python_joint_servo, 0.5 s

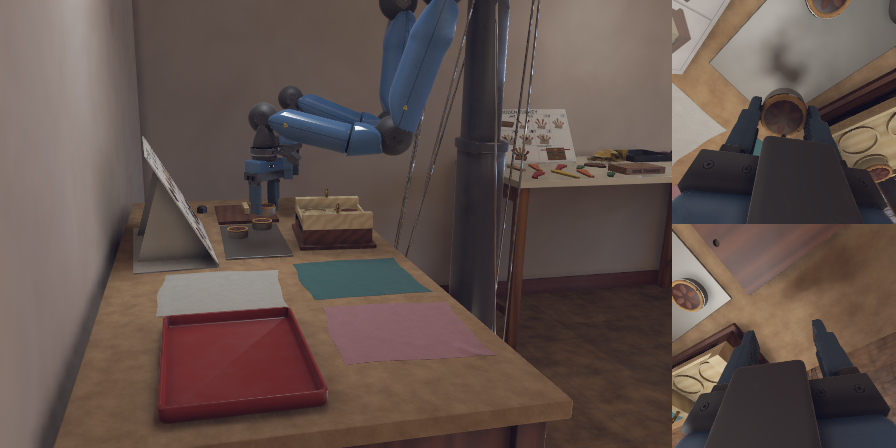R joints -2 -4 116 0 -111 20, 400 -204 141, 0 0 -100, -31 -95 0, 66. L joints -11 10 93 0 -103 -34, 493 138 111, 0 0 -100, -70 -71 0, 52. Torso joints 802. Base. Camera 546 1728 460, -14 -96 -24, -99 14 1
right.servo_j([-0.040, -0.072, 2.019, -0.004, -1.945, 0.350])
right.gripper.move(0.066)
left.servo_j([-0.186, 0.182, 1.623, 0.000, -1.802, -0.595])
left.gripper.move(0.052)
torso.move(0.802)
base.move(0.000, 0.000, 0.000)

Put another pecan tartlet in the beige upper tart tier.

left.servo_j([-0.277, 0.053, 1.811, 0.002, -1.864, -0.503])
left.gripper.move(0.051)
